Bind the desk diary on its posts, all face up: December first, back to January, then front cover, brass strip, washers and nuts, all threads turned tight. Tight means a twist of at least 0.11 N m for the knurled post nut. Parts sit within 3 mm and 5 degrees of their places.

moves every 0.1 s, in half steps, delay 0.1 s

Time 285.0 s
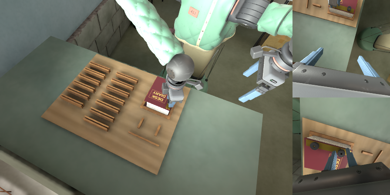C558 R527657338500600500511500401032e462560440 L586620332478597510542500591110e719594350

R497496503500390500500e476556485
R497498503500388500500
R500498503500386500500e482554484
R500498503500388500500e486548485
R500496503500386500500
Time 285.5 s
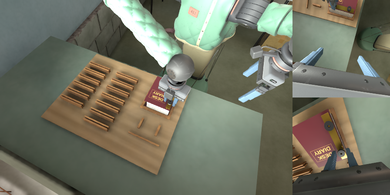C558 R527657338500600500593500463031e455573439 L586620332478597510542500591110e719594350

R500496503500388500500e488548487
R500498503500386500500e491546486
R500498503498388499500e492542488
R500498503500388500500
R500496503500388500500e495540488
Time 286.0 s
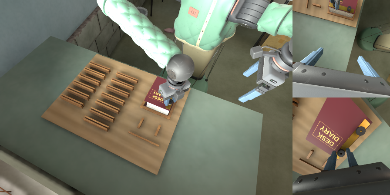C558 R527657338500600500585500553031e451581438 L586620332478597510542500591110e719594350

R500496503500386500500
R500496503500388500500e496536489
R499498504500386500500
R499498502498386499500e498538487
R500500503500386500500
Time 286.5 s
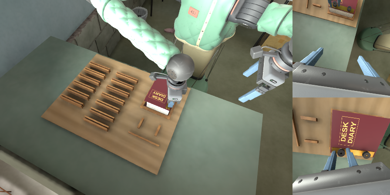C558 R527657338500600500498500600031e449590437 L586620332478597510542500591110e719594350

R500496503499388502500e502528489
R500498503500386500500
R500496503500386500500e501530490
R500498503498384499500
R500496503498400499469e502524491
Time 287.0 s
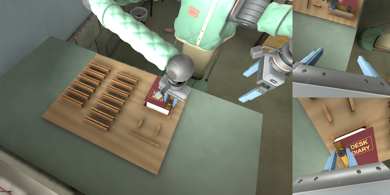C558 R527657338500600501413500549031e447597436 L586620332478597510542500591110e719594350

R499498504500478500500
R500496503500558500500
R500496503500598500500e509490492
R500496503500608500500
R500496503500608500500e511482494
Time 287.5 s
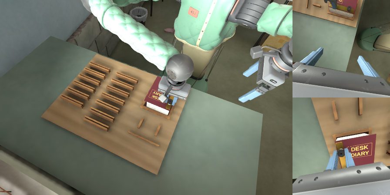C558 R527657338500600500412500548022e447597437 L586620332478597510542500591110e719594350

R500496503500608500500
R500496503500606500500e512484492
R500496503500608500500e514480493
R500496503500608500500
R500496503500608500500e514480493
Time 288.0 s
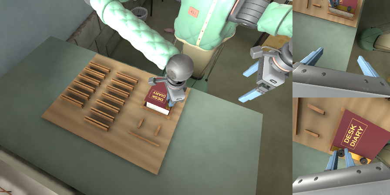C558 R527657338500600500491500600022e448590437 L586620332478597510542500591110e719594350

R500496503500606500500
R500496503500606500500e515482492
R500496503500608500500e517478493
R500496503500606500500
R500496503500608500500e519474493
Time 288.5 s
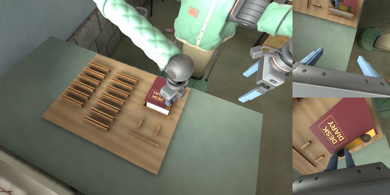C558 R527657338500600500578500562022e451583438 L586620332478597510542500591110e719594350

R500496503500608500500
R500496503500608500500e521476492
R500496503500606500500e522474493
R500494503500606500500
R500494503500608500500e525472493
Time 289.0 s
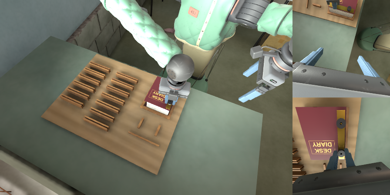C558 R527657338500600500595500469022e455573439 L586620332478597510542500591110e719594350

R500494503500606500500
R500494503500608500500e528468493
R500494503500608500500
R500494503500598500500e532470491
R500494503500562500500
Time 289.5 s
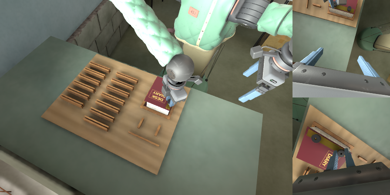C558 R527657338500600500526501403022e461563440 L586620332478597510542500591110e719594350

R500494503500524500500
hold
hold
hold
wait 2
R500492503
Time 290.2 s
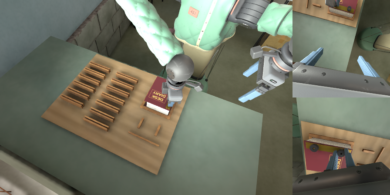C558 R527657338500600500498500400022e463560440 L586620332478597510542500591110e719594350

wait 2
R500492503500484500510
R500492503500464500500
R500492503500430500500e486538485
R500494503500402500500e481546486
R499500502500392500500
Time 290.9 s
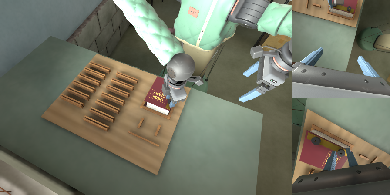C558 R527656338500600500535500406032e461562440 L586620332478597510542500591110e719594350

R497500503500390500500e479558484
R499498504500386500500
R500496503500384500500e485550487
R500498503500384500500
R502498504500386500500e491544486
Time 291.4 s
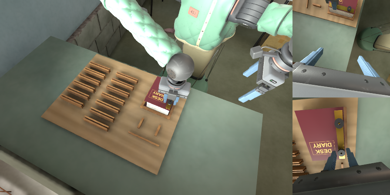C558 R527656338500600500598500482032e454574439 L586620332478597510542500591110e719594350

R500498503500388500500
R500496503500386500500e493542486
R499498502500386500500
R500496503500386500500e495540488
R500496503500388500500
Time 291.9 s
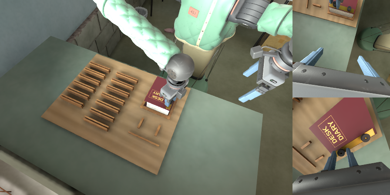C558 R527656338500600500565500576032e450584438 L586620332478597510542500591110e719594350

R499498504500386500500e496536489
R500498503500386500500
R500498503499386502500e499534489
R500496503498388499500
R500496503498386499500e499534489
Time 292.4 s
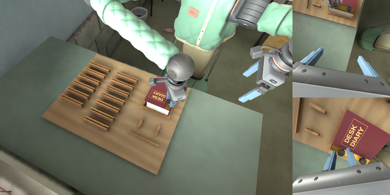C558 R527656338500600500467500594032e448592437 L586620332478597510542500591110e719594350

R500498503500386500500
R500498503500386500500e503528487
R500498503500386500500
R499496502499402502468e504524490
R500498503500478500500
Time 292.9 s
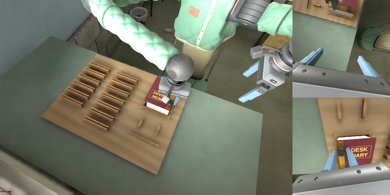C558 R527657338500600500401500513032e447599436 L586620332478597510542500591110e719594350

R500496503500558500500e508494494
R500496503500598500500
R500496503500606500500e510484495
R500496503500608500500
R500496503499608502500e510484495
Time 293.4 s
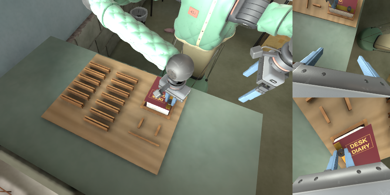C558 R527657338500600500430500572020e447596437 L586620332478597510542500591110e719594350

R500496503500606500500e511484494
R500496503500606500500
R500496503500606500500e514480493
R500496503500606500500
R500496503500606500500e514480493
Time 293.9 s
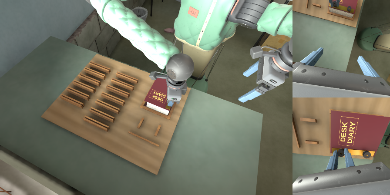C558 R527657338500600500531500595020e449588438 L586620332478597510542500591110e719594350

R500496503500606500500
R500496503500608500500e517478493
R500496503500606500500
R500494503500606500500e518478492
R500494503500610500500e521472492
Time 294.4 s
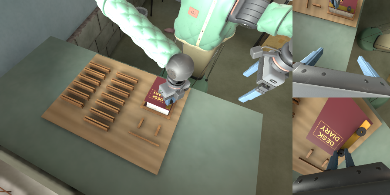C558 R527657338500600500593500537020e451582438 L586620332478597510542500591110e719594350

R500494503500608500500
R500494503500608500500e522474493
R500494503500608500500
R500494503500608500500e526470491
R500494503500608500500
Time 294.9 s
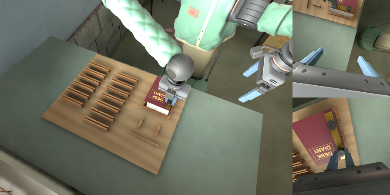C558 R527657338500600500582500443020e455572439 L586620332478597510542500591110e719594350

R500494503500608500500e529468491
R500494503500606500500e534466492
R500494503500598500500
R500494503500564500500
hold
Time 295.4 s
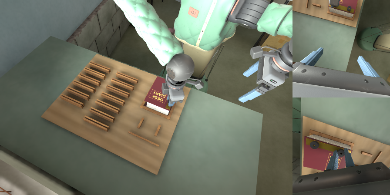C558 R527657338500600500503500400020e462562440 L586620332478597510542500591110e719594350

R500494503500504500500
hold
R500494503500496500511
R500494503500484500500e501514487
R500494503500464500500
R500496503500432500500e488536487
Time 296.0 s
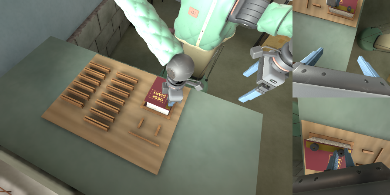C558 R527656338500600500506500400031e462561440 L586620332478597510542500591110e719593350

R497500503500402500500
R497498503500392500500e478556486
R497498503500386500500
R500498503500388500500e485550484
R500498503500386500500
